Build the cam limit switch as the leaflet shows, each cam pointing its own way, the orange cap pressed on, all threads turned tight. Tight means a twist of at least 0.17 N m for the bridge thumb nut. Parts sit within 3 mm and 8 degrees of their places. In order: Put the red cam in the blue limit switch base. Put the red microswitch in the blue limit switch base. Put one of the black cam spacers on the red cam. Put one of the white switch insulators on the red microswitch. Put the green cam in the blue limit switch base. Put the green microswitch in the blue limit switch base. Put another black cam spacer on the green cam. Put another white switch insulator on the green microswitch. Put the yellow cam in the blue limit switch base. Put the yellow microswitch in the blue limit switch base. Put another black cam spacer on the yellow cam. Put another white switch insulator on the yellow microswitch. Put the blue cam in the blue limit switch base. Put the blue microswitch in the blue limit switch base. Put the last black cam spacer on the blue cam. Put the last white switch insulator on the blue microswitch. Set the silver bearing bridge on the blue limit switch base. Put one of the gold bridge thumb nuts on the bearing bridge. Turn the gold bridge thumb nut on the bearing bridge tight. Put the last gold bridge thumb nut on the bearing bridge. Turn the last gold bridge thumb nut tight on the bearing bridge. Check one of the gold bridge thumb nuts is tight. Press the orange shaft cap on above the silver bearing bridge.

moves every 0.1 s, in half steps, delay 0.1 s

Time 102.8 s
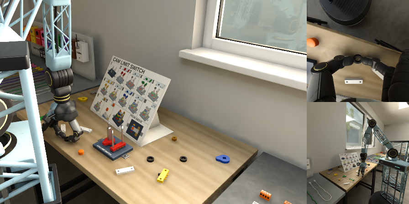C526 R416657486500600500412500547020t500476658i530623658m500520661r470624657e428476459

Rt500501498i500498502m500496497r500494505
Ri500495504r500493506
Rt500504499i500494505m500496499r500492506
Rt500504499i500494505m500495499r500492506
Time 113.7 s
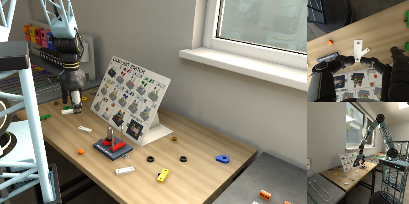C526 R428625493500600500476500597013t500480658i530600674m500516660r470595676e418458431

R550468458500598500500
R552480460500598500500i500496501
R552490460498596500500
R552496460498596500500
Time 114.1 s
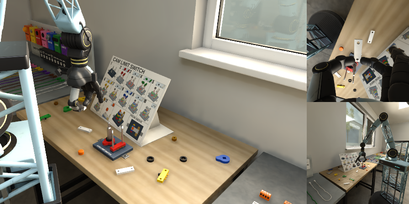C526 R438620485499600501543500590013t500480658i530595676m500516660r470595676e415455424

R552502458498596498500e502498490
R550506458498598498500
R552508458498598500500
R550510460500598500500
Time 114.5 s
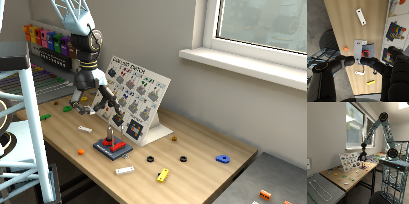C526 R448621477500600500590500543013t500480658i530594676m500516660r470595676e415455422

R552512460500598500500
R550512460500598498500
R550512460498596498500
R548510462498592498500
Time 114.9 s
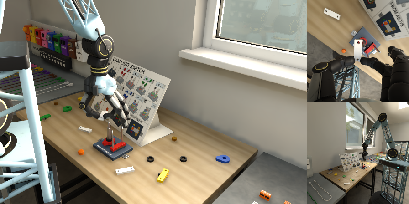C526 R459623469500600500597500476013t500480658i530594676m500516660r470595676e417456424

R546510464500584500500
R535512474500566500500
R523516481500542498500
R510514492498520498500
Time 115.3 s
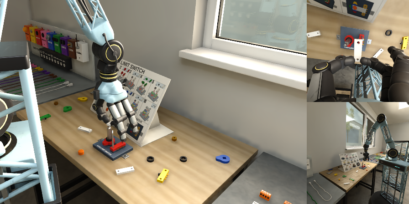C526 R466626464500600500575501434013t500480658i530594676m500516660r470595676e419457427

R502508496
hold
hold
hold
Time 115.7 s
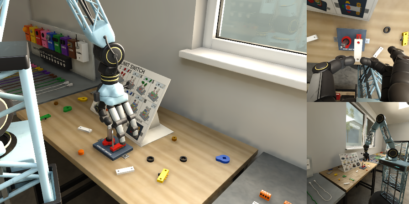C526 R467627463500600500573500432013t500480658i530594676m500516660r470595676e419458429

hold
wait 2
R502502500502502500500
R506506500
R504508498
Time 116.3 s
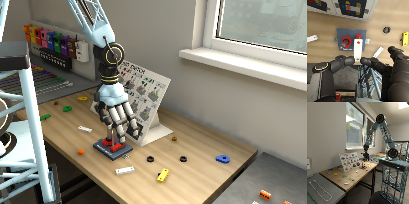C526 R467628463500600500572500431013t500480658i530594676m500516660r470595676e420458429

R502508500
R500510500
R500512500
R500516500
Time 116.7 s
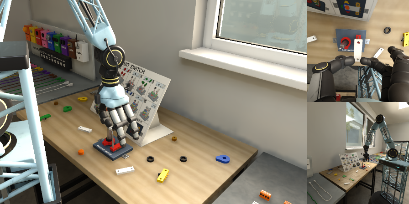C526 R468630463500600500573500431013t500480658i530594676m500516660r470595676e421459431

R500516500
R500516500
R500514500
hold
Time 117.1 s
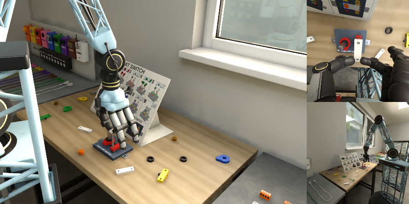C526 R468633463500600500573500431013t500480658i530594676m500516660r470595676e424461433

hold
hold
hold
hold
R500512500
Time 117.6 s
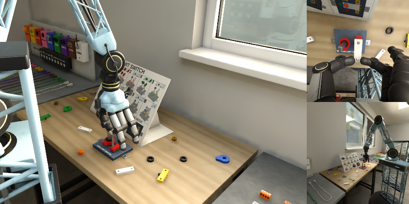C526 R468633463500600500573500431013t500480658i530594676m500516660r470595676e424461433

R498526500
R500544500
R500552500
R500554498
